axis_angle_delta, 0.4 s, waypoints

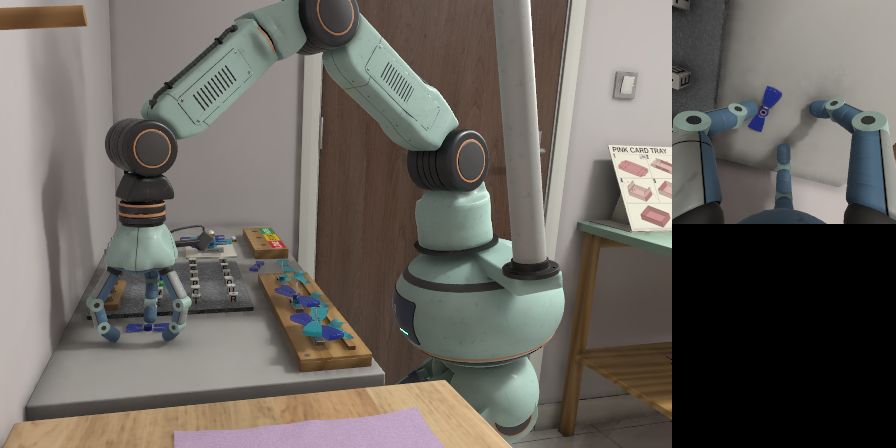R 482 270 15, 1 0 -100, 0 100 0, 66, tips 0 -41 143, 35 20 143, -36 20 143. Base. Camera 333 1022 314, -15 -97 -19, -99 14 4

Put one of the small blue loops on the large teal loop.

position: 0.0 -0.5 1.0; rotation: 0.02 0.00 -1.00 28.0; gripper: 3.7; thumb: 0.0 1.4 -1.1; index: -1.4 -0.7 -1.1; middle: 1.4 -0.7 -1.1
base: -0.1 0.0 0.0
